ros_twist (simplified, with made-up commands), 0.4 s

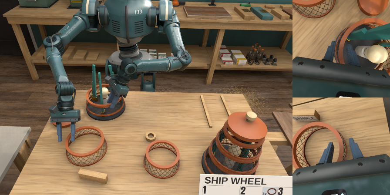R 720 -219 69, 60 4 -80, 6 -100 0, 42. L 514 -59 93, 24 -43 -87, -87 -49 0, 30. Base. Camera 1286 109 766, -77 1 -63, -1 100 2

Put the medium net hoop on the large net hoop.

right_twist: {linear: {x: 0.002, y: 0.000, z: -0.005}, angular: {x: 0.00, y: 0.00, z: 0.00}}
right_gripper: {position: 0.000}
left_twist: {linear: {x: 0.009, y: 0.053, z: 0.102}, angular: {x: -0.02, y: -0.03, z: 0.07}}
left_gripper: {position: 0.030}
cmd_vel: {linear: {x: 0.000, y: 0.000}, angular: {z: 0.000}}
